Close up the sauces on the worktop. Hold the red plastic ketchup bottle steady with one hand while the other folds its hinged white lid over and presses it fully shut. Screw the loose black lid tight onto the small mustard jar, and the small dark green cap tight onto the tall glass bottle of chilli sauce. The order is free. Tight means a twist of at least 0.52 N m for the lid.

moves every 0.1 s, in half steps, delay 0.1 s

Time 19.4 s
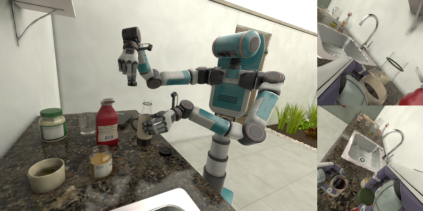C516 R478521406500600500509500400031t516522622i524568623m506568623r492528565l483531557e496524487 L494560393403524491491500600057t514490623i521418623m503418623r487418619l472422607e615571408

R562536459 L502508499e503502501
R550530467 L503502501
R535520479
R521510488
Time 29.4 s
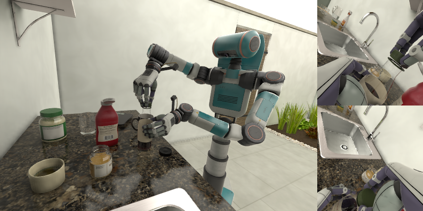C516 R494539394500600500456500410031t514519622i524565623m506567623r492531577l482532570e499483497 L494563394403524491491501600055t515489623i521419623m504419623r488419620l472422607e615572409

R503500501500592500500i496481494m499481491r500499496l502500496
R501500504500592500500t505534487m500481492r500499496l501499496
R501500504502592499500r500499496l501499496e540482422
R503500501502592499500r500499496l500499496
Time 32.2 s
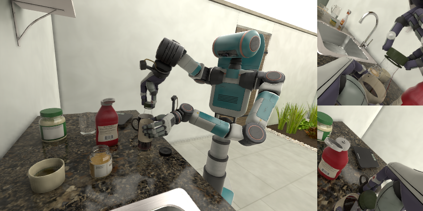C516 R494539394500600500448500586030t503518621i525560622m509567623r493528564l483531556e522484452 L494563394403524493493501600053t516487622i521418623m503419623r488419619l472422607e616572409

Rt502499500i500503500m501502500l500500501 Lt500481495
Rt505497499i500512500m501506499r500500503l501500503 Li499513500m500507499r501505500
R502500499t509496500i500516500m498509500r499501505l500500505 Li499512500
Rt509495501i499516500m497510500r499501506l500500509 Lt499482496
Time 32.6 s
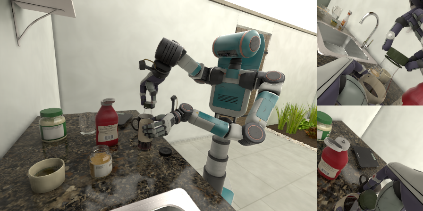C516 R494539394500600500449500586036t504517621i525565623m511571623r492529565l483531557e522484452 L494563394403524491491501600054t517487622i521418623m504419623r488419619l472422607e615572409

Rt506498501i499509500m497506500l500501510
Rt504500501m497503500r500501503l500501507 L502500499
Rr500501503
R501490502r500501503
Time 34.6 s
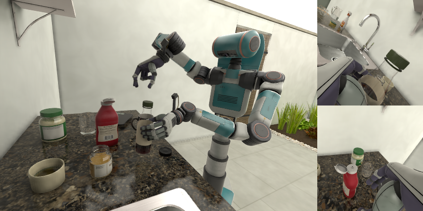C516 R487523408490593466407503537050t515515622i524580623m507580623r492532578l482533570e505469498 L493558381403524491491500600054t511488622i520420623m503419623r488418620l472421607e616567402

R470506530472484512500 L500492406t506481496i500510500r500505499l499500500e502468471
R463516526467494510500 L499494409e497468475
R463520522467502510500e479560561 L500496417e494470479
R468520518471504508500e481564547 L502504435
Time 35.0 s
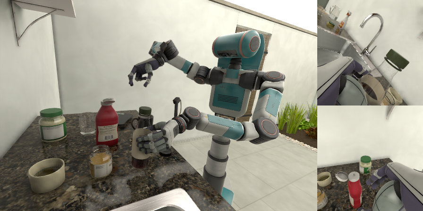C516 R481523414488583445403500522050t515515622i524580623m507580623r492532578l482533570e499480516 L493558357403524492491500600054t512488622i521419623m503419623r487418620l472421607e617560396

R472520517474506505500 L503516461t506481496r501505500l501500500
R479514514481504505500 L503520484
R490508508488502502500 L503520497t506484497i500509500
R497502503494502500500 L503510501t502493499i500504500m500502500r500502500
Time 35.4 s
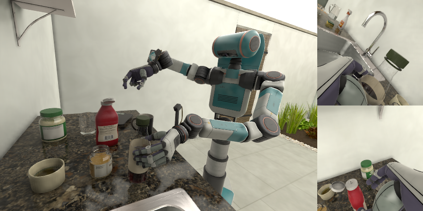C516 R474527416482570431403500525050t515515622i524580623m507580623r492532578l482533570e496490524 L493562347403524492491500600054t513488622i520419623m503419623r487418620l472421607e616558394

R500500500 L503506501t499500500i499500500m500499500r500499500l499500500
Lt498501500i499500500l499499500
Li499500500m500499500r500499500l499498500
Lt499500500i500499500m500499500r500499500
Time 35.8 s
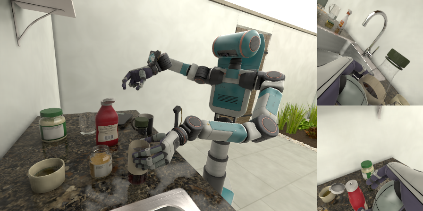C516 R473527416481568429403501526050t515515622i524580623m507580623r492532578l482533570e496491525 L492563347403523492492501600057t514489623i521417623m503418623r488417620l472421607e615558395

R501498502 Lt499502499i500498500m500497500r500497500l500497499
R501498497 Lt500506499i500494500m500493500r500493500l501495499
R501498497 Lt501509499i500490499m500491500r500491500l501492498
Lt501511499i500489498m501489500r500490500l500489496
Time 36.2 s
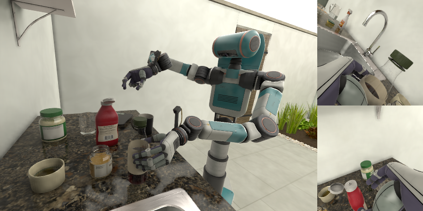C516 R473527417481568429404501526050t515515622i524580623m507580623r492532578l482533570e496491525 L493563347403524491491500600062t513492622i521415623m503416623r488415620l471418606e615559395

Lt501510499i500489497m501489499r500490500l501491497
Lt501509500i501490497m501489499r500489500l500490495
Lr500493500l500492496
L499498504i500497499m500496500r500496500l499494497
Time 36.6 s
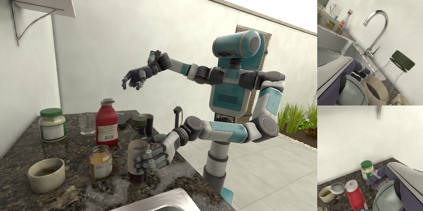C516 R473527416481568429403501526050t515515622i524580623m507580623r492532578l482533570e496491524 L493564346403524491491500600090t514506621i521400620m504401623r488400620l473405602e616559395

Li500501500
Li500501500
hold
hold
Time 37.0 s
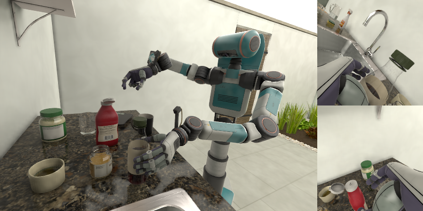C516 R473527416481568429403501526050t515515622i524580623m507580623r492532578l482533570e496491525 L493564347403524491491500600093t515508622i521398619m504397623r487396620l472400599e616559395

R500498500 L500498500
R499500503 L498500501
L507498502
R501498502 L518496504
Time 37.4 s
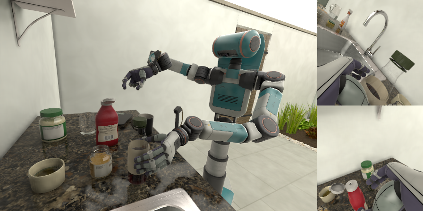C516 R474527417481568429404501526050t515515622i524580623m507580623r492532578l482533570e496492525 L493564347403524491491500600093t515508622i521398619m504397623r487396620l472399599e616559395

L535494502
L550490503
L559482504e561510474
L559476504e562504471
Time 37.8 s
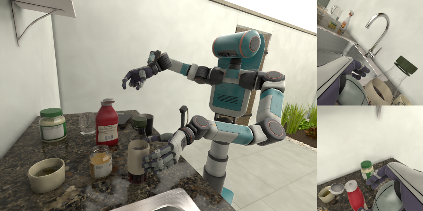C516 R473527417481568429404501526050t515515622i524580623m507580623r492532578l482533570e496492525 L500562347403524491491500600093t515508622i521398619m504397623r487396620l472399599e623562393

L546478505
L529486504
L514492503
hold
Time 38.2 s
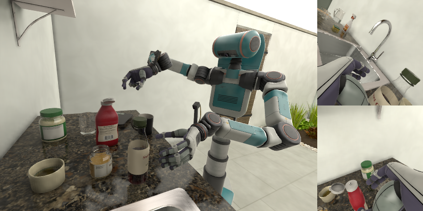C516 R473527416481568429403500526050t515515622i524580623m507580623r492532578l482533570e496492525 L510558348403524491491500600093t515508622i521398619m504397623r487396620l472399599e633562388

hold
L501498497
R501500496 L501498497
hold
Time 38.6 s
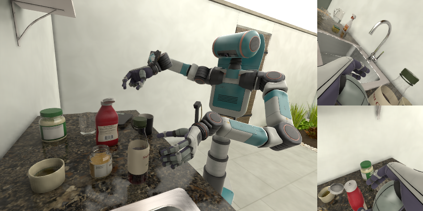C516 R473527417481568429404500526050t515515622i524580623m507580623r492532578l482533570e496492525 L510558348403524491491500600093t515508622i521398619m504397623r487396620l472399599e634563388

hold
hold
hold
L497498503
hold
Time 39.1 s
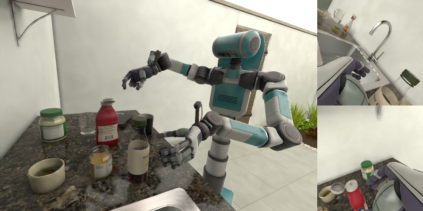C516 R474527416481568429403500526050t515515622i524580623m507580623r492532578l482533570e496492524 L510558348403524491491500600093t515508622i521398619m504397623r487396620l472399599e634563388

hold
hold
Ri500501500
R501498502t500496500i499506500m499503500r499500502l500500501
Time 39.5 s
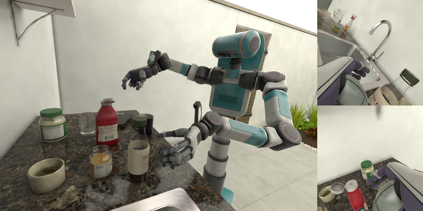C516 R474527417481568429403501526050t515515622i524580623m507580623r492532578l482533570e496492525 L510558348403524491491500600093t515508622i521398619m504397623r487396620l472399599e633563388

Rt500488501i498514499m499510501r498506520l500502510 L498500501
Rt500480501i498519497m498519501r496533541l495518529
Rt500480499i498517496m498521500r497561539l491548533
Rr498561522l490559520
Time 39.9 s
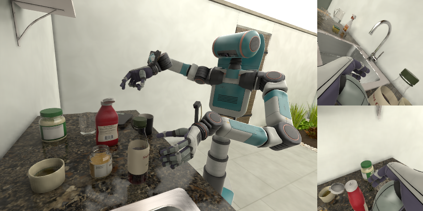C516 R473527417481568429404500526073t515504623i522593622m506590624r490539600l481536582e496492525 L510558348403524491491500600093t515508622i521398619m504397623r487396620l472399599e633563388

Rr500540503l495549501
Rr500517497l499526493
Rt500499500r500510497l500511495
Rl500505497
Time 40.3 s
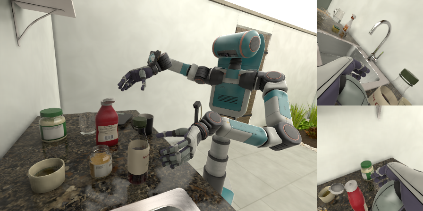C516 R473527417481568429404500526093t515491622i521603619m504604623r488598622l472594602e496492525 L510558348403524491491500600093t515508622i521398619m504397623r487396620l472399599e633563388

Lr500503500
Rr500501500 Lt500501500i501499500m501499500r500525501l501512505
Li502499500r501555488l503535505
Lt500501500i502499500m502498500r503562467l508559487
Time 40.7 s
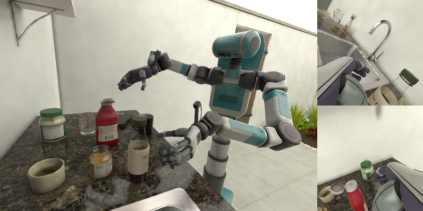C516 R473527417481568429404500526093t515490622i521603619m504604623r488606619l472602598e496492525 L510558348403524492491500600093t515509622i522398619m504397623r487403621l472402600e633563388

Lr504546457l508554470
Lr503519473l507532470
Ll503510484
R503498501 Lr500501497l502502495
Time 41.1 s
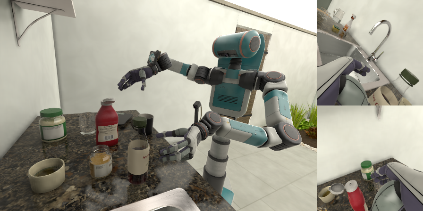C516 R473527417481568429404500526093t515490622i521603619m504604623r488606620l472602598e496492525 L510558348403524491491500600093t515509622i523397619m506395623r491466586l479462585e633563388

L503500503499500498500t500496500i500502501m500503500r500501495l502501495
R501500497 L503502501501500496500t500493500i500505502m500507500
L502502506501500491500t500490500i500508502m500510500
R501498502 L504504516500502483500t500494500i500510502m500511500r500500499
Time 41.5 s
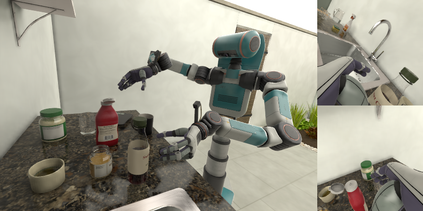C516 R473527417481568429403500526093t515490622i521603619m504604623r488606620l472602598e496492525 L510558349404525492491500600093t515506622i523399620m506398623r491469579l481468572e633562388

L504506524500504477500t500495500i500508502m500505500
L503508531500504470500t500499500m500501500
L504508535499504467500t500493500i500505501m500502500r500500499l501500499e489468483
L503510537500504464500t500498500i500501500r499500500l501500500e484466485
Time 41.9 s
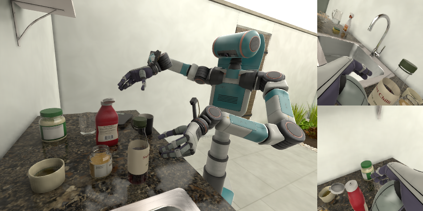C516 R473527417481568429403500526093t515490622i521603619m504604623r488606620l472602598e496492525 L511560353409541493493501600077t515499622i523409622m506407623r491469578l482468571e633559386

L502512535500504464500t500498500i500501500m500502500r500500499e479468489
L502512535502504463500i500498500r500500501
L504510535502504463500r501500500
L505510537500506464500r500501500
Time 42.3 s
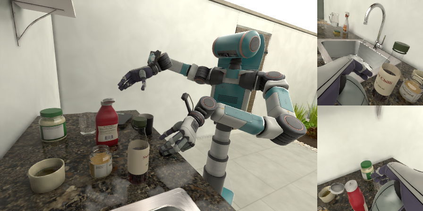C516 R473527417481568429403500526093t515490622i521603619m504604623r488606620l472602598e496492525 L512564361423564495497503600072t515496622i523410623m506408623r491469578l482468571e629552383

L502510535500506464500r500500499
L502512535499504462500
L502512535500504464500
R500500500 L502514535500504464500
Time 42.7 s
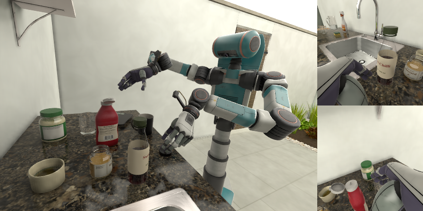C516 R474527417481568429403500526093t515490622i521603619m504604623r488606620l472602598e496492525 L514567369443582498501504600072t515496622i523409623m506408623r492469578l482468571e622547384

R500500500 L500512536500504464500
L498512537502504463500e454472519
L500514536502504463500e454470521
L502512535500504464500
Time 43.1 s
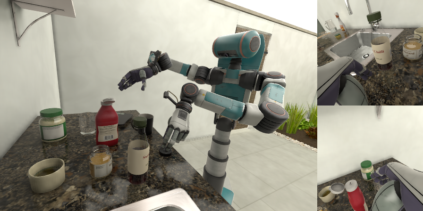C516 R474527417481568429404500526093t515490622i521603619m504604623r488606620l472602598e496492525 L515571377468595499505502600072t515496622i523409623m506408623r492469578l482468571e612542387

R500500500 L501514533499504467500
L502510529501504472500e462470518
R500498500 L504508522501502478500e472466510
L502504512499500485500e482476509
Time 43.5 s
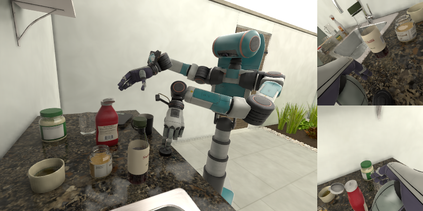C516 R473527417481568429404500526093t515490622i521603619m504604623r488606620l472602598e496492525 L516574384492600500509501600072t515496622i523409623m506408623r492469578l482468571e603536392

L501502508499500492500e488484507
L501500504501500496500
hold
L500500500
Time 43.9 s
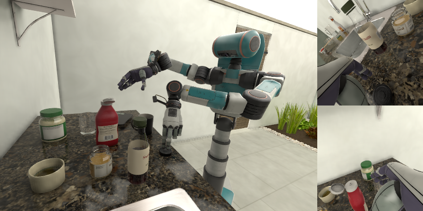C516 R473527417481568429404500526093t515490622i521603619m504604623r488606620l472602598e496492525 L517575386500600499509501600072t515496622i523409623m506408623r492469578l482468571e600532394

hold
L500502500
R503498503 L501506502e501496497
L500514500e501494497
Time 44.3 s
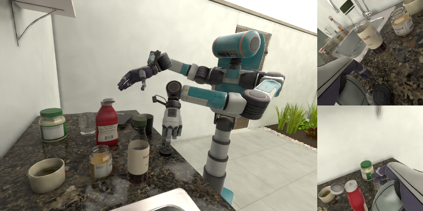C516 R473527417481568429404500526093t515490622i521603619m504604623r488606620l472602598e496492525 L516575386500600500509500600072t515496622i523409623m506408623r492469578l482468571e600532394

L499524496500500500500e501492497
L499530498e501492497
L500530500e500496500
L501526502e501504502
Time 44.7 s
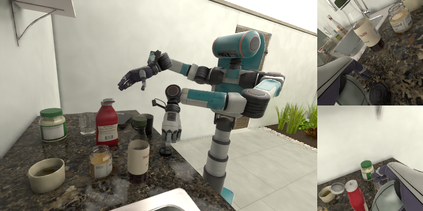C516 R474527417481568429403500526093t515490622i521603619m504604623r488606620l472602598e496492525 L516580386500600500509500600072t515496622i523409623m506408623r492469578l482468571e600531393

L501520502e501506502
L501514502
hold
hold
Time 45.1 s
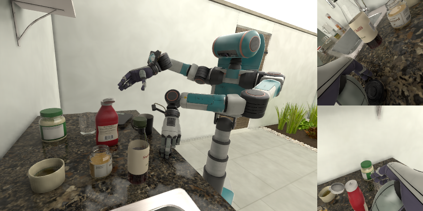C516 R474527417481568429403500526093t515490622i521603619m504604623r488606620l472602598e496492525 L516585386500600500509500600072t515496622i523409623m506408623r492469578l482468571e600531394

Li500501500m500501500
Lt500496500i500504500m500505500
Li500506500
Lt500496500i500507500m500505500
Lt500497500i500507500m500505500
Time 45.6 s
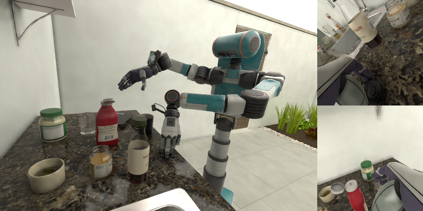C516 R474527417481568429403500526093t515490622i521603619m504604623r488606620l472602598e496492525 L516585386500600500509500600065t515493622i523414623m506413623r492469578l482468571e600532394

Lt500497500i500507500m500505500
R501498502 Lt500497500i500507500m500505500
L501498502t500497500i500506500m500505500
Lt500499500i501500500m500505500
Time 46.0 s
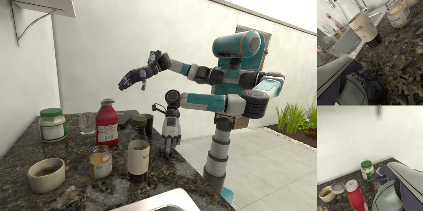C516 R474527417481568429403500526093t515490622i521603619m504604623r488606620l472602598e496492525 L516585386500600500509500600056t515490622i523421623m506418623r492469578l482468571e600532394

R500500500 Lt500501500i500499500m500505500
Lt500498500i500501500m500501500
Lt500490499i499505500m500503499r500501498l501500499
Lt500483498i499508500m500506499r500501496l501501497
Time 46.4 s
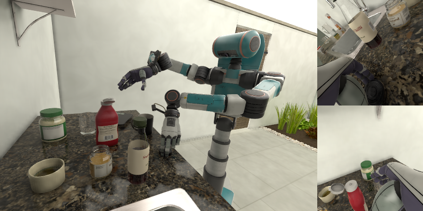C516 R473527417481568429404500526093t515490622i521603619m504604623r488606620l472602598e496492525 L516585386500600500509500600054t515490622i524422623m506421623r492469578l482468571e600532394

Lt500481497i499509499m500509498l502501496
Lt501483497i499510499r500501496l502501496
Lt501483497i499511499m500511498r500501496l502500496
Lr500501496l501501496
Lr500501496l501501496
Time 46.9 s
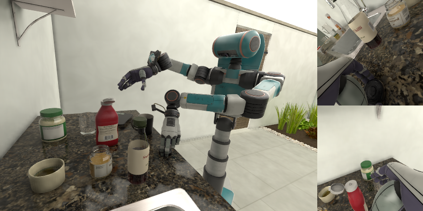C516 R473527417481568429404500526093t515490622i521603619m504604623r488606620l472602598e496492525 L516585386500600500509500600051t515487622i524422623m506421623r492470574l483469565e600532394

Lr500501496l501501496
Lt501482497r500501496l501500497
Lr500501496
Lr500501496l500499498
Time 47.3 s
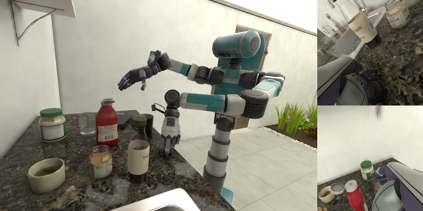C516 R473527417481568429404500526093t515490622i521603619m504604623r488606620l472602598e496492525 L516585386500600500509500600051t515487622i524423623m506421623r492471569l483470560e600532394

hold
L503498501
R503498501 L503492501r500500497l500499499
R501500497 L501482497
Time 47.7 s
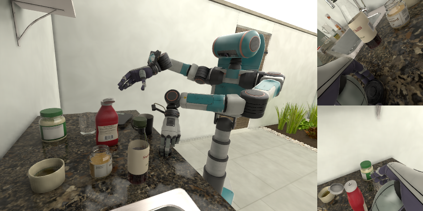C516 R473527417481568429404500527093t515490622i521603619m504604623r488606620l472602598e496492525 L516585386500600500509500600051t515488622i524423623m506421623r492472566l483470558e600532394

L501464496
R502498499 L502448493
R504502494 L506438476500496500500t502482497r499499498l501500500e506464487
R509506488499502503500 L510436456500494500500e508446482
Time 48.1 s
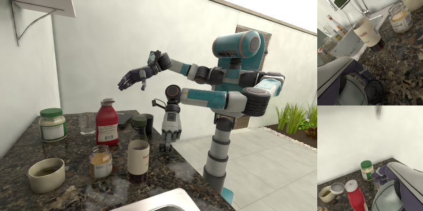C516 R474527417481568429403500526093t515490622i521603619m504604623r488606620l472602598e496492525 L516580385500600500509500600051t515488622i524423623m506421623r492472564l483469557e600528393

R518514474495502504500e493508469 L516436437502490499500e513440478
R527524463492504503500 L519436429502488499500
R534532447492506503500 L528436430500488500500
R544536433489506504500e494520413 L545436435498488501500
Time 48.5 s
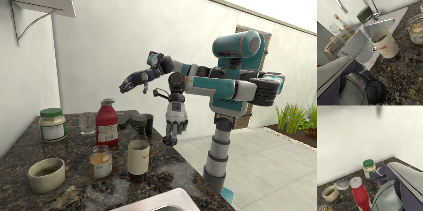C516 R476529412479566428404500527093t515490622i521603619m504604623r488606620l472602598e495493518 L518566375500600500503500600051t516488623i524423623m506422623r492471564l483469556e602517389

R550542427487506505500e495542404 L562438448500488500500
R552544426487506505500e500560400 L576442462500488500500
R548544425487508505500e506574400 L582446473500488500500e569466460
R541550426487508505500e514586408 L580450475500488500500e571454466
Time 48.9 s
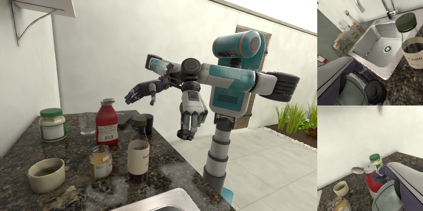C516 R487539395473559423405499532093t515490622i521603619m504604623r488606620l472602598e494500497 L532551361499600500493500600051t516488623i524423623m506422623r492471564l483469556e613511381

R525556427485508505500e520594420 L574456480499490498500e561448476
R503562433486508507500e526600435 L563464486499492498500e551446484
R475568443486508507500e527600456 L543476491501494497500e538458493
R453566453485508505500e526598478 L527482492502496499500e524470496
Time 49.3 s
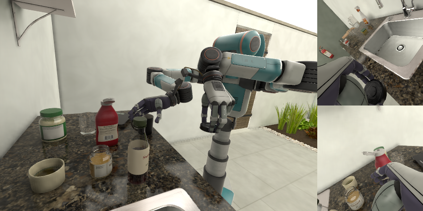C516 R492551379466550420408499539093t515490622i521603619m504604623r488606620l472602598e498520480 L548542356499600499485501599051t516488623i524423623m506422623r492471564l483469556e627500375

R438564465485508505500e526594490 L514492497e512486498
R431560474487508505500e528584496 L506496500
R436550481489506506500e528570496
R445540484491504505500e526556497
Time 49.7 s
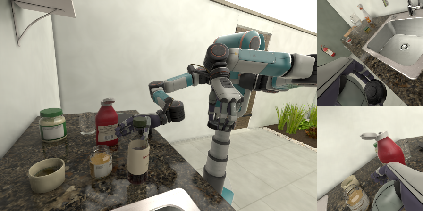C516 R479565370459540418411500545093t515490622i521603619m504604623r488606620l472602598e504540476 L551540355499600500484500599051t516488623i524423623m506422623r492471564l483469556e630496374

R462528488493502505500e521540494 L500500500
R476516494494502502500e514524497
R489504498e506510498 Lt500482497
hold
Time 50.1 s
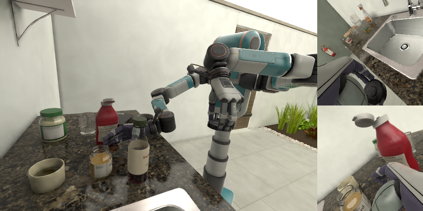C516 R471572367456535417412500547093t515490622i521603619m504604623r488606620l472602598e509550475 L551540355500600500484500599051t516488623i524423623m506422623r492471564l483469556e630496374

R498496501
hold
R500498500 L500498500
R501500497 L501500497
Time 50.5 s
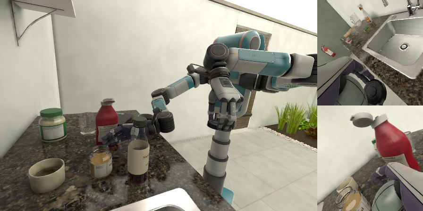C516 R470572368456534417412500547093t515490622i521603619m504604623r488606620l472602598e509550475 L551539356500600500484500599051t515488623i524423623m506422623r492471564l483469556e630496375

L503500497
R502498499 L503500497
L503500497
hold
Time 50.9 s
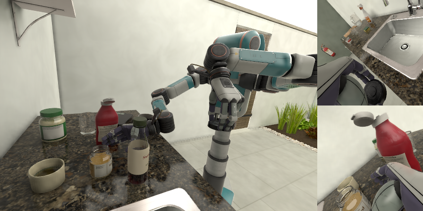C516 R470572367456534417412500547093t515490622i521603619m504604623r488606620l472602598e509550475 L551540355500600500484500599051t515488623i524423623m506422623r492471564l483469556e630497374

R499498504 L501498502
L499498503
R500500500
R498502494
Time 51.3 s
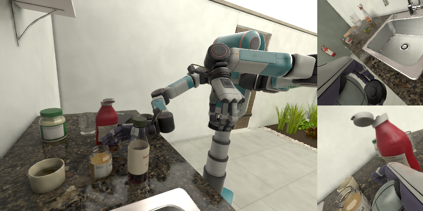C516 R470572368456534417412500547093t515490622i521603619m504604623r488606620l472602598e509550475 L551540354500600500484500599051t515488623i524423623m506422623r492471564l483469556e630497374

R494504489e511510490
R486512479e522518479
R482520468e531520468
R480518463501500502500e535516462
